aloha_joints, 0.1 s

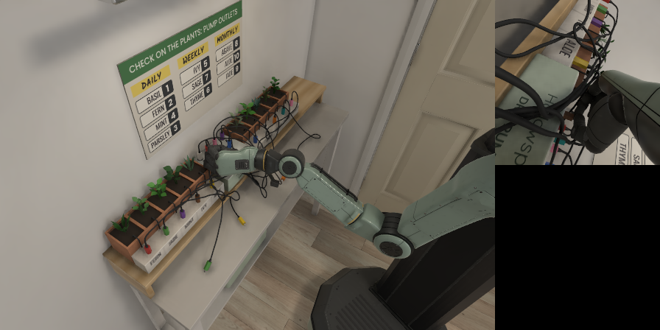R joints 64 13 103 27 -35 -102, 413 -618 186, 6 -98 -21, 99 4 10, 0, tips 21 50 128, 25 63 131, 8 52 83, -13 49 74. Torso joints 580. Base. Camera 733 49 884, -39 -58 -72, -83 56 0
[1.121, 0.220, 1.799, 0.468, -0.609, -1.780, 0.00, 0.021, 0.050, 0.128, 0.025, 0.063, 0.131, 0.008, 0.052, 0.083, -0.013, 0.049, 0.074, 0.580, 0.000, 0.000, 0.000]

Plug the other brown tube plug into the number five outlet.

[1.127, 0.223, 1.774, 0.483, -0.600, -1.798, 0.00, 0.023, 0.055, 0.127, 0.026, 0.058, 0.129, 0.008, 0.053, 0.085, -0.013, 0.049, 0.075, 0.579, 0.000, 0.000, 0.000]
